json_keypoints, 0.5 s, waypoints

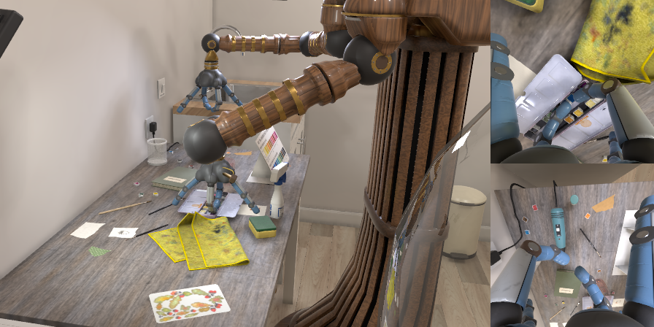R 561 -660 214, 0 0 -100, -55 84 0, 21, tips 0 -20 163, 144 0 160, 0 20 163, -146 0 157. L 488 -75 16, 0 2 -100, 16 99 2, 14, tips 0 17 163, 141 0 162, 0 -17 163, -138 0 164. Base. Camera 342 1567 749, 3 -95 -33, -100 -4 3
{"right": {"points": [561.2, -660.5, 334.1, 571.8, -677.3, 214.1, 549.7, -643.4, 214.2], "thumb": [0.0, -20.2, 162.6], "index": [143.5, 0.0, 159.8], "middle": [-0.1, 20.0, 162.8], "ring": [-145.9, 0.0, 157.5]}, "left": {"points": [487.7, -77.9, 135.5, 490.7, -58.8, 15.9, 485.4, -92.2, 15.2], "thumb": [0.0, 16.7, 163.2], "index": [140.8, 0.0, 162.2], "middle": [0.1, -16.7, 163.5], "ring": [-138.0, 0.0, 163.6]}, "base": [0.0, 0.0, 0.000]}

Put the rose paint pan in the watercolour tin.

{"right": {"points": [561.2, -660.9, 333.9, 571.8, -677.6, 213.9, 549.7, -643.7, 214.0], "thumb": [0.0, -19.9, 161.9], "index": [147.4, 0.0, 155.9], "middle": [-0.1, 19.8, 162.4], "ring": [-146.4, 0.0, 157.5]}, "left": {"points": [488.0, -78.4, 145.6, 491.4, -55.5, 26.1, 485.1, -96.1, 25.2], "thumb": [0.0, 20.1, 163.2], "index": [146.3, 0.0, 157.1], "middle": [0.1, -21.1, 163.4], "ring": [-145.3, 0.0, 158.1]}, "base": [0.0, 0.1, 0.000]}
